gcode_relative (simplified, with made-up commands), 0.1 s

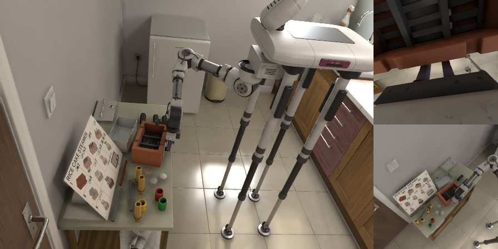R 613 136 50, 5 -1 -100, -17 -99 0, 26. Base. Camera 712 1255 1113, -12 -77 -62, -99 6 12

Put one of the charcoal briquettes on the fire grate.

G91 G1 X-2.0 Y-3.4 Z22.3 A-0.2 B0.0 C-1.0 S26.1
